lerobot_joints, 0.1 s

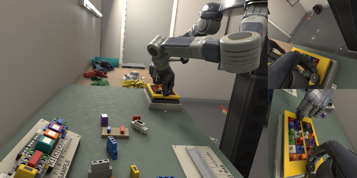R joints 72 66 -111 123 56 -50 3, 355 -119 936, -1 0 -100, 59 81 -1, 23, tips 15 27 125, 24 65 126, 6 65 126, -10 41 64, -22 39 58. L joints 44 68 -96 95 104 -76 -78, 358 81 937, -1 0 -100, 58 82 0, 23, tips 16 -26 124, 24 -65 125, 6 -64 125, -10 -41 62, -21 -40 56. Torso joints 647. Base. Camera 589 899 1179, -9 -96 -28, -99 7 8
{"right_j1.pos": 71.9, "right_j2.pos": 65.6, "right_j3.pos": -111.4, "right_j4.pos": 122.8, "right_j5.pos": 56.3, "right_j6.pos": -50.1, "right_j7.pos": 3.2, "right_grip.pos": 24, "right_thumb_x.pos": 14.6, "right_thumb_y.pos": 27.1, "right_thumb_z.pos": 124.7, "right_index_x.pos": 23.5, "right_index_y.pos": 64.9, "right_index_z.pos": 125.5, "right_middle_x.pos": 6.3, "right_middle_y.pos": 65.4, "right_middle_z.pos": 125.6, "right_ring_x.pos": -9.9, "right_ring_y.pos": 40.6, "right_ring_z.pos": 63.8, "right_little_x.pos": -21.6, "right_little_y.pos": 38.8, "right_little_z.pos": 57.8, "left_j1.pos": 43.5, "left_j2.pos": 68.2, "left_j3.pos": -96.3, "left_j4.pos": 94.5, "left_j5.pos": 104.1, "left_j6.pos": -76.1, "left_j7.pos": -78.1, "left_grip.pos": 24, "left_thumb_x.pos": 15.7, "left_thumb_y.pos": -26.0, "left_thumb_z.pos": 124.2, "left_index_x.pos": 23.7, "left_index_y.pos": -64.8, "left_index_z.pos": 125.4, "left_middle_x.pos": 6.1, "left_middle_y.pos": -63.9, "left_middle_z.pos": 124.6, "left_ring_x.pos": -10.2, "left_ring_y.pos": -40.7, "left_ring_z.pos": 61.8, "left_little_x.pos": -21.4, "left_little_y.pos": -39.6, "left_little_z.pos": 56.4, "t1.pos": 647.4, "forward.pos": 0.0, "left.pos": 0.0, "turn_left.pos": 0.0}

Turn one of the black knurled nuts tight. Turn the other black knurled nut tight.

{"right_j1.pos": 71.9, "right_j2.pos": 65.6, "right_j3.pos": -111.4, "right_j4.pos": 122.8, "right_j5.pos": 56.3, "right_j6.pos": -50.2, "right_j7.pos": 3.2, "right_grip.pos": 0, "right_thumb_x.pos": 17.6, "right_thumb_y.pos": 58.1, "right_thumb_z.pos": 113.7, "right_index_x.pos": 21.5, "right_index_y.pos": 51.9, "right_index_z.pos": 121.6, "right_middle_x.pos": 5.4, "right_middle_y.pos": 52.4, "right_middle_z.pos": 119.6, "right_ring_x.pos": -9.9, "right_ring_y.pos": 40.6, "right_ring_z.pos": 64.8, "right_little_x.pos": -20.6, "right_little_y.pos": 39.8, "right_little_z.pos": 57.8, "left_j1.pos": 43.4, "left_j2.pos": 68.2, "left_j3.pos": -96.4, "left_j4.pos": 94.5, "left_j5.pos": 104.0, "left_j6.pos": -76.1, "left_j7.pos": -78.2, "left_grip.pos": 8, "left_thumb_x.pos": 16.8, "left_thumb_y.pos": -45.0, "left_thumb_z.pos": 119.2, "left_index_x.pos": 22.7, "left_index_y.pos": -55.8, "left_index_z.pos": 123.5, "left_middle_x.pos": 6.1, "left_middle_y.pos": -57.9, "left_middle_z.pos": 122.6, "left_ring_x.pos": -10.2, "left_ring_y.pos": -40.7, "left_ring_z.pos": 64.8, "left_little_x.pos": -21.0, "left_little_y.pos": -38.8, "left_little_z.pos": 59.2, "t1.pos": 647.3, "forward.pos": 0.1, "left.pos": 0.1, "turn_left.pos": 0.0}
